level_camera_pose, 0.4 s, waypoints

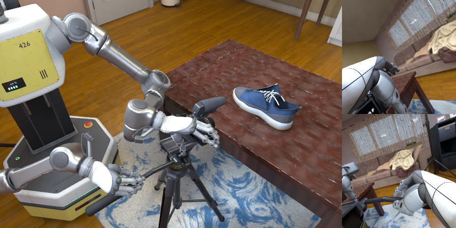R -118 718 473, 79 55 29, 46 -20 -87, 7, tips 17 41 134, 27 63 135, 7 64 136, -11 60 132. L 79 673 554, 57 80 -21, -79 60 12, 104, tips 8 16 130, 25 -112 135, 6 -113 135, -11 -113 131. Camera 1331, -1 68 73, 100 2 0
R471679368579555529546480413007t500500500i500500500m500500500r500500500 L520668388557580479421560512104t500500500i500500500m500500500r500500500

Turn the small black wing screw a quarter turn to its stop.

R470680368578555529546480413000t500526489i495482492m499488493 L522669390558579479422561513099t501494503
